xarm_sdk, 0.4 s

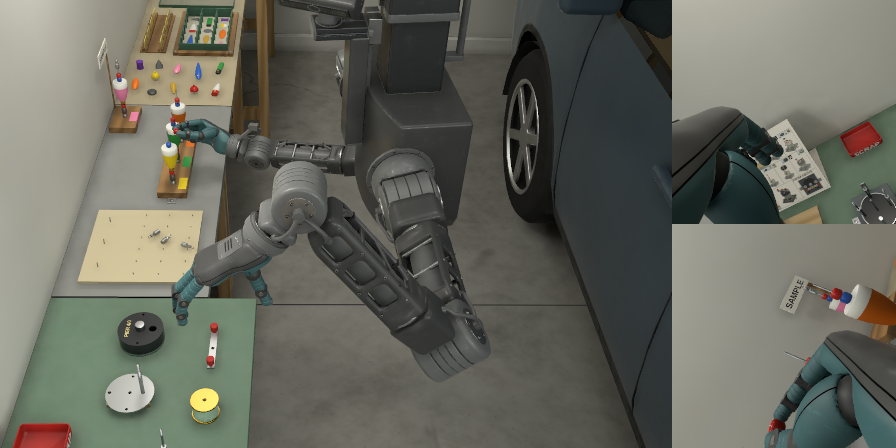R 476 -480 172, 89 37 27, 39 -92 0, 2, tips 15 34 125, 16 58 126, 7 44 66, -10 42 59. L 382 529 552, 0 0 -100, -100 0 0, 96, tips 15 12 123, 21 -106 124, 4 -106 125, -13 -107 122. Base. Camera 375 1339 1389, -14 -75 -65, -99 15 4
right.set_servo_cartesian([475.6, -479.5, 172.1, 0.4, -74.1, -157.7])
right.set_gripper_position(19)
right.move_thumb(15.3, 34.0, 124.5)
right.move_index(16.3, 57.9, 125.5)
right.move_middle(6.7, 44.3, 66.0)
right.move_ring(-9.8, 42.1, 59.0)
left.set_servo_cartesian([382.2, 529.0, 551.7, 180.0, 0.1, -90.0])
left.set_gripper_position(850)
left.move_thumb(15.0, 12.0, 123.1)
left.move_index(21.1, -105.6, 124.2)
left.move_middle(4.0, -106.2, 125.3)
left.move_ring(-12.6, -106.9, 121.5)
base.move(0.0, 0.0, 0.0)

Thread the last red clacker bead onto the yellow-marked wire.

right.set_servo_cartesian([477.1, -478.4, 178.1, 0.4, -74.2, -157.6])
right.set_gripper_position(0)
right.move_thumb(16.1, 40.1, 122.6)
right.move_index(16.8, 52.7, 123.5)
right.move_middle(6.6, 44.3, 66.2)
right.move_ring(-9.8, 42.1, 59.1)
left.set_servo_cartesian([381.9, 528.9, 551.4, 180.0, 0.0, -90.1])
